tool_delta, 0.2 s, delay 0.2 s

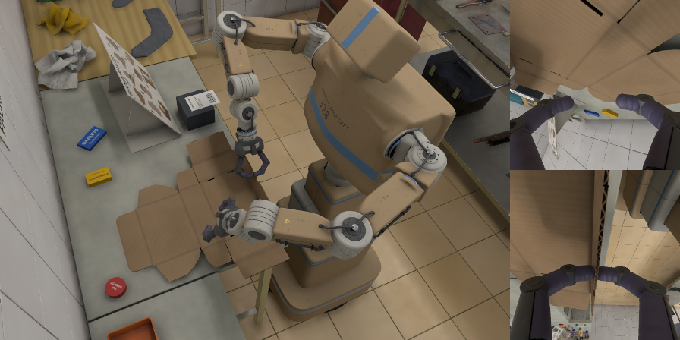R 48 1097 792, 18 90 -39, 91 0 41, 0, tips 0 -8 129, 0 7 129. L -71 1069 625, -38 76 53, -51 31 -80, 48, tips 0 32 130, 0 -32 131. Base. Camera 1189, 4 80 60, 100 -5 0

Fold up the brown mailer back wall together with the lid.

R488498475500500500500t500509495i500487492 L500529476498489468499t500500500i500500500 B500500500
